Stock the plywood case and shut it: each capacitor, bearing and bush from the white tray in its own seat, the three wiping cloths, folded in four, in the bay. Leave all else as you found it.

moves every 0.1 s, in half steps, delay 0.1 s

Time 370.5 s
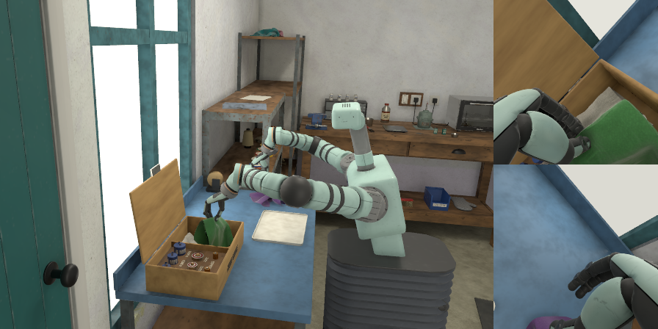C516 R521651717521598497404521516039t513514604i518565605m504565606e590623761 L478656607500600500599500484000t513464603i516452605m504453604e542603539

hold
hold
hold
hold
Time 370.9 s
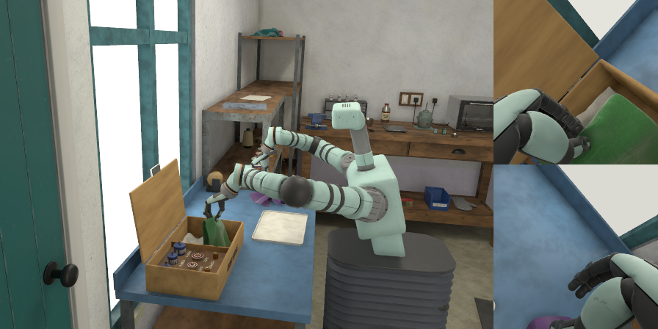C516 R521651717521598497404521516039t513514604i518565605m504565606e590623761 L478656606500600500599500484000t513464603i516452605m504453604e542603539

hold
hold
hold
hold
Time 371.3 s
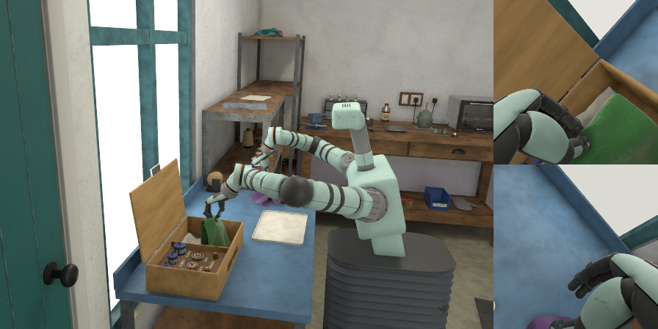C516 R521651717521598497404521516039t513514604i518565605m504565606e590623761 L478656606500600500599500484000t513464603i516452605m504453604e542603539

L494500501500496500500
L484502501500494500500
L476506503498492502500
L473510505498490502500
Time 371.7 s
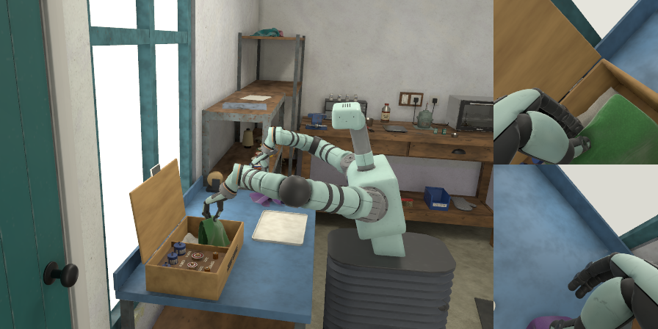C516 R521651717521598497404521516039t513514604i518565605m504565606e590623761 L475657607500600500599500487000t513464603i516452605m504453604e540604542

L473512505500488502500
L473514505501490504500e483504530
L474516503501492504500e483510528
L476518503501492504500
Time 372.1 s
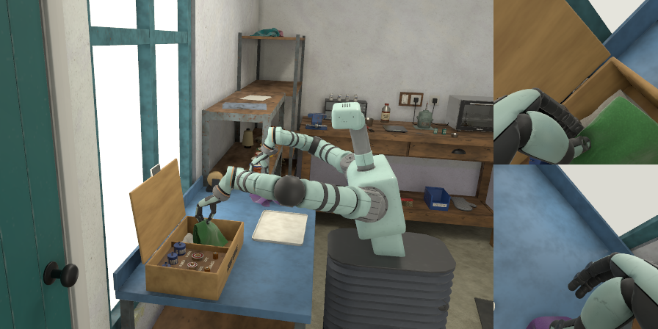C516 R521651717521598497404521516039t513514604i518565605m504565606e590623761 L468661608498600500600502494000t513464603i516452605m504453604e537606547

L478522504499492506500
L478524504500494508500
L482526503502496508500
L484526503502496510500
